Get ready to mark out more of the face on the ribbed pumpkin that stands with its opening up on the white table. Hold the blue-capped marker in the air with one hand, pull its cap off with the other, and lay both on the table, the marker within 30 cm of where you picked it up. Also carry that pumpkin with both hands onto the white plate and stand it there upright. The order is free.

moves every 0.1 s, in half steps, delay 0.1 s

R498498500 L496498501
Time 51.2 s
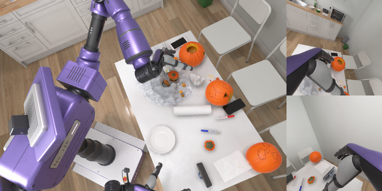C565 R488806253559564550570491429168t526482716i537682718m507683719r478684713l451681680e358842173 L513769420579558517544463418168t526518716i537318718m507317719r478316713l451319680e420674474

Ri499500500m500497500 L498496502
Ri496500500m500466497r500482502l500496502
Ri493500499m501423474r501428488l503461511
Ri492500499m503407433r503398448l510407492 L497498503
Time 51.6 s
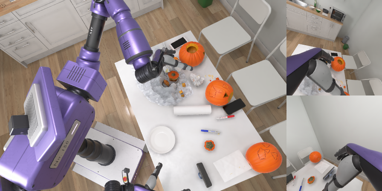C565 R488806253558564550570491429154t526482716i533682718m507641713r478654714l452668686e358842173 L513769420579558517544464418168t526519716i537318718m507317719r478316713l451319680e420674474

Ri494501499m503435426r504415408l513396443
Rm503474449r503463421l509436421
Ri499500500m501494481r501494460l502484440
Rm501498489l500501478
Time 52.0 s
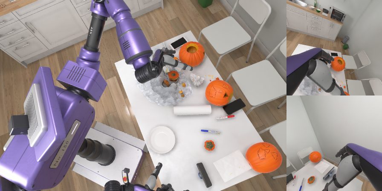C565 R488806253558564550570491429122t526481716i527683717m511576638r482570619l463566614e358842173 L513769420579558517544464418168t526519716i537318718m507317719r478316713l451319680e420674474

Rm500500492r501500497l501500496
Rl501500497
Rl501500497 Li499500500m500506500r500501500
Rl501500497 Li496500500m500541494r500527502l501508504
